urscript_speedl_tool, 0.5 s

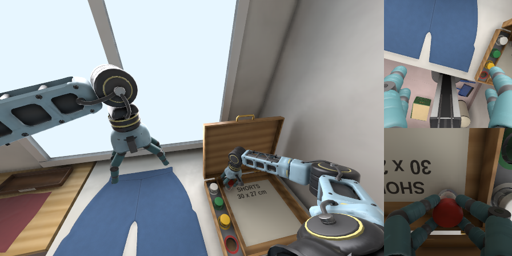R 217 670 427, 0 100 0, -98 0 -19, 20, tips 19 -18 130, 19 18 130, -19 20 131, -19 -21 131. L -144 289 239, 0 100 0, 90 0 43, 112, tips 19 66 131, 19 -66 131, -19 -66 131, -19 66 131. Base. Head -26 34. Camera 729, 0 56 83, 100 0 0

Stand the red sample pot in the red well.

speedl(in_tool([-0.001, 0.001, -0.071, 0.00, 0.00, 0.00]), a=5) # right
rq_move(244) # right
set_thumb([0.002, 0.002, -0.002]) # right
set_index([0.000, -0.005, -0.002]) # right
set_middle([0.000, -0.005, -0.001]) # right
set_ring([0.000, 0.004, -0.001]) # right
speedl(in_tool([0.000, 0.000, -0.071, 0.00, 0.00, 0.00]), a=5) # left
rq_move(0) # left
set_thumb([0.000, 0.000, 0.000]) # left
set_index([0.000, 0.000, 0.000]) # left
set_middle([0.000, 0.000, 0.000]) # left
set_ring([0.000, 0.000, 0.000]) # left
set_base([0.000, 0.000, 0.000])
set_head([0.00, 0.00])
